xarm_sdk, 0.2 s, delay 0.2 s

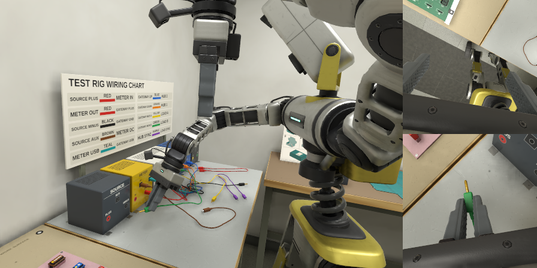R 500 1 92, 37 34 -86, 68 -74 1, 11. L 344 242 423, 0 0 -100, 0 -100 0, 110. Base. Camera 329 635 453, 5 -98 -20, -100 -7 6
right.set_servo_cartesian([500.0, 1.5, 92.1, 179.6, -30.2, 42.7])
right.set_gripper_position(84)
left.set_servo_cartesian([343.7, 242.0, 422.6, 180.0, 0.0, 0.0])
left.set_gripper_position(850)
base.move(0.0, 0.0, 0.0)

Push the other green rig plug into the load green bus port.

right.set_servo_cartesian([474.3, -79.0, 110.9, 179.7, -29.8, 36.2])
right.set_gripper_position(0)
left.set_servo_cartesian([343.5, 241.6, 422.7, 180.0, 0.0, 0.0])
base.move(0.0, 0.1, 0.0)
